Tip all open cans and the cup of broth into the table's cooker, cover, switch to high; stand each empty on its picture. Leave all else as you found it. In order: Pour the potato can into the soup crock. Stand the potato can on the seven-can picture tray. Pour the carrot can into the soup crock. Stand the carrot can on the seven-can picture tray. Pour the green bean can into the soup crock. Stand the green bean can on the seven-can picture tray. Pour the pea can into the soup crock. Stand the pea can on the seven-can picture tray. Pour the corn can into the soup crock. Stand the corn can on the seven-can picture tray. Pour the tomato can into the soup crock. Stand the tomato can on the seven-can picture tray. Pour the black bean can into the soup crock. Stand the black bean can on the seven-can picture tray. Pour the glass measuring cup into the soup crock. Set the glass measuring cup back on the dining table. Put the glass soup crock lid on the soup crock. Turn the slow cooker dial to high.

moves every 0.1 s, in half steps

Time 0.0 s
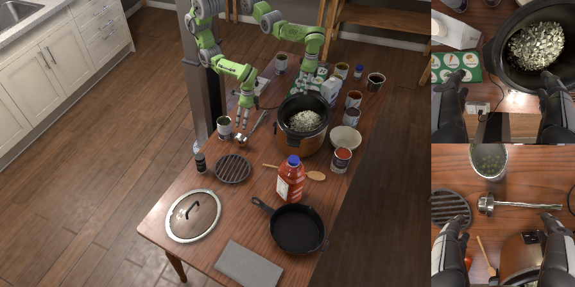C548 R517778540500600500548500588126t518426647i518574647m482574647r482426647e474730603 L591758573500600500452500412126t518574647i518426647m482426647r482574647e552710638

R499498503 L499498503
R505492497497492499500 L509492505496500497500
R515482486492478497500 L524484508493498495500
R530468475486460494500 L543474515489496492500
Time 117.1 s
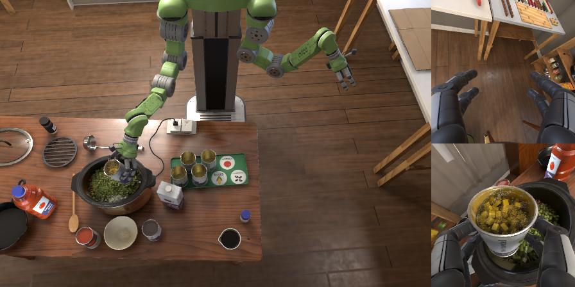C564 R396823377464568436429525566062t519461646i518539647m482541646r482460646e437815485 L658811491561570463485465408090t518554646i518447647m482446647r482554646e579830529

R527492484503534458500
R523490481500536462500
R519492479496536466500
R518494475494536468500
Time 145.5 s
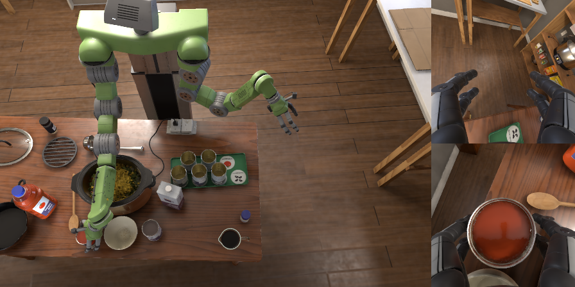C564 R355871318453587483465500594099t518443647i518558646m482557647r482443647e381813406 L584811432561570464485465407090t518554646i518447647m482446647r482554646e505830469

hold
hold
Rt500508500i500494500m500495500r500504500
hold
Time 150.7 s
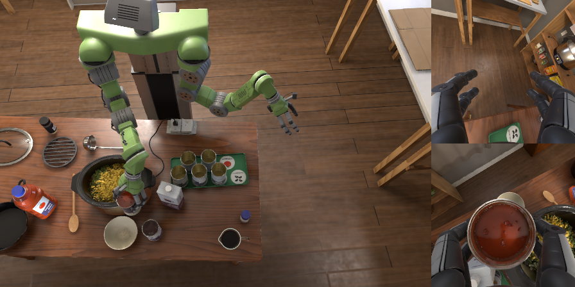C564 R411814341475587457413499549057t519462647i518535647m482537646r482460646e399800429 L584811431561570464485465407090t518554646i518447647m482446647r482554646e505830469

R498494504 B499500500
B492497500
B479493500
B464488499
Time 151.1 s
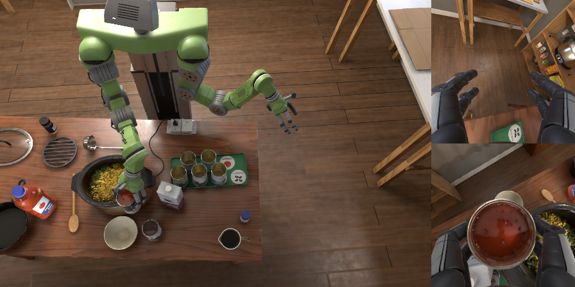C564 R410815345475587457413499549058t519462647i518535647m482537646r482460646e398800432 L583812435561571464485466407090t518554646i518447647m482446647r482554646e504830473

B452484499
B444481499
B442481499
B445482499
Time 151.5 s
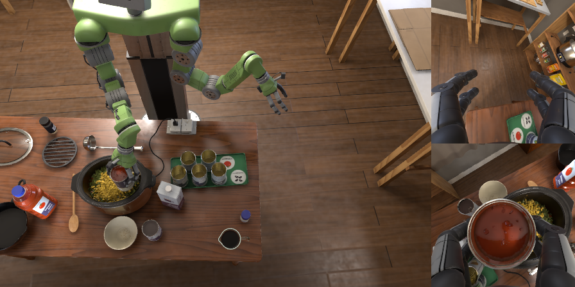C564 R401813367475587456413500549057t519462647i518535647m482537646r482460646e390800454 L575810457561570463485465408090t518554646i518447647m482446647r482554646e496830494

R500502494500500500500 B454484500
R502504492 B465488500
B479493500
hold
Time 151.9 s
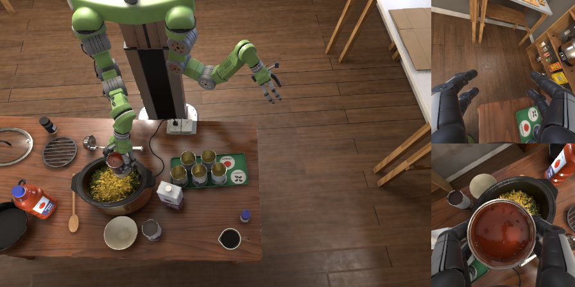C564 R396813383475586456413500549057t519462647i518535647m482537646r482460646e385800469 L569810472561570463485465408090t518554646i518447647m482446647r482554646e491830509

hold
hold
hold
hold
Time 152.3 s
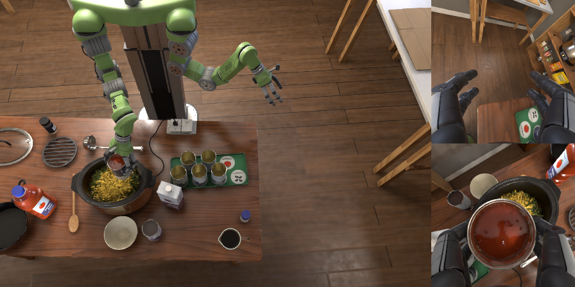C564 R397815381475587457413499549057t519462647i518535647m482537646r482460646e385800469 L570811470561570464485466407090t518554646i518447647m482446647r482554646e491830509

hold
hold
hold
hold
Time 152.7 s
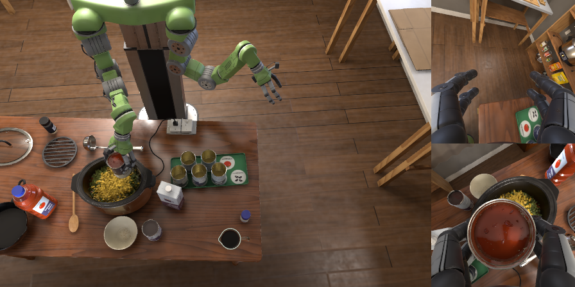C564 R396814382475587456413500549057t519462647i518535647m482537646r482460646e385800469 L570811471561570464485465408090t518554646i518447647m482446646r482554646e491830509

hold
hold
hold
hold
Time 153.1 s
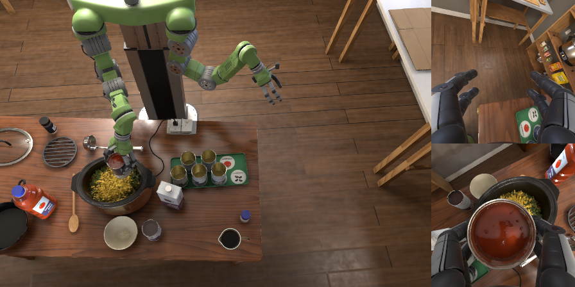C564 R396814382475587457413500549057t519462647i518535647m482537646r482460646e385800469 L570811471561570464485465407090t518554646i518447647m482446647r482554646e491830509

hold
hold
hold
hold
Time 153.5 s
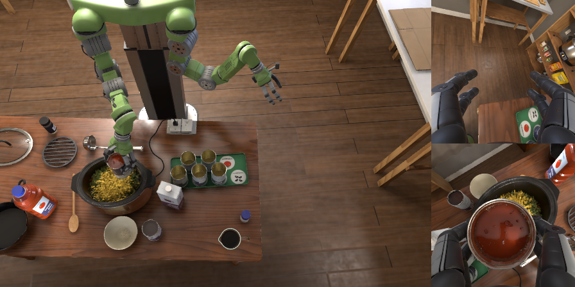C564 R396814382475587457413500549057t519462647i518535647m482537646r482460646e385800469 L570811471561570464485465407090t518554646i518447647m482446647r482554646e491830509

hold
hold
hold
hold
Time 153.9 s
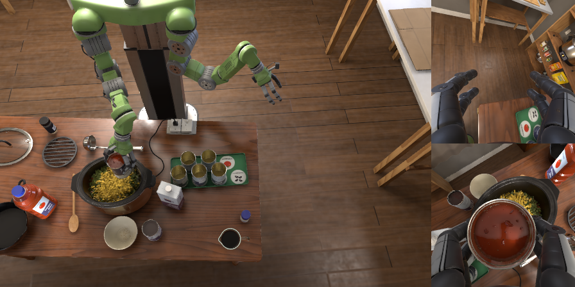C564 R396814382475587457413500549057t519462647i518535647m482537646r482460646e385800469 L570811471561570464485465407090t518554646i518447647m482446647r482554646e491830509

hold
hold
R498512500
R498526496500502498500
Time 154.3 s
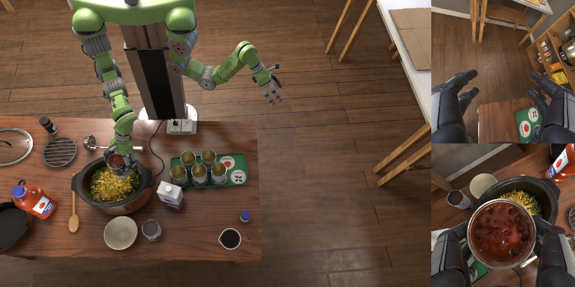C564 R396816381475587457413500549057t519462647i518535647m482537646r482460646e385800469 L570811471561570464485465407090t518554646i518447647m482446647r482554646e491830509

R502534492502508492500
R507526490505518484500
R513514489507532476500
R515500489510544473500
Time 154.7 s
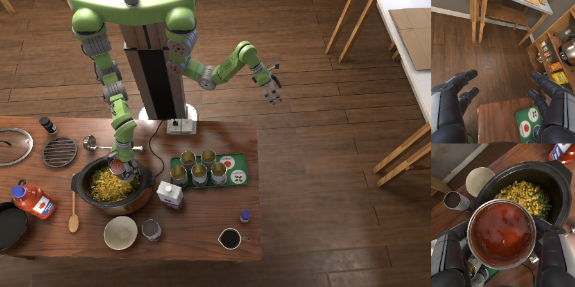C564 R398821379479591464423507563058t519462647i518535647m482537646r482460646e385802465 L570811471561570464485465407090t518554646i518447647m482446647r482554646e491830509

R515492485506550470500
R513490483504554472500
R509492479501554476500
R507492476497554480500
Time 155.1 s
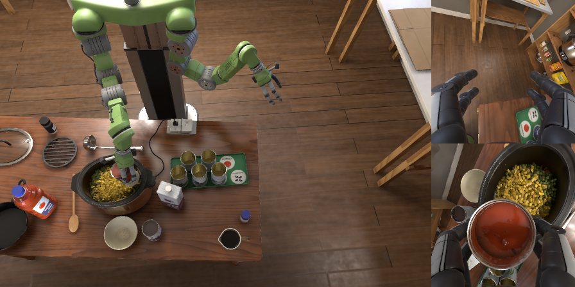C564 R401821374484595474454517587058t519462647i518535647m482537646r482460646e386796457 L570811471561570464485465407090t518554646i518447647m482446647r482554646e491830509

R503494476495554482500
R501494476495554482500
R496494474493554484500
R494496474491552485500
